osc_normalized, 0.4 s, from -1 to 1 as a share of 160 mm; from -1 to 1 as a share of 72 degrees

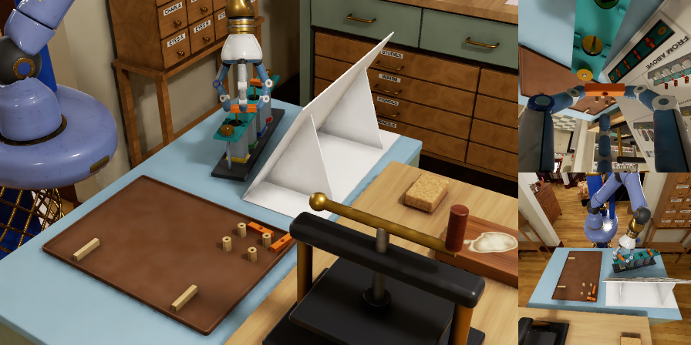R 519 209 985, 23 -35 -91, 97 13 20, 54, tips 0 -39 147, 33 20 147, -24 14 145. Base. Camera 1264 -802 1660, -48 68 -56, 83 56 -3

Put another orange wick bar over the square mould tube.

[-0.289, 0.509, 0.094, -0.031, -0.021, -0.162, 0.48, 0.000, 0.006, 0.000, -0.011, -0.010, -0.004, 0.012, -0.009, -0.002, 0.000, 0.000, 0.000]
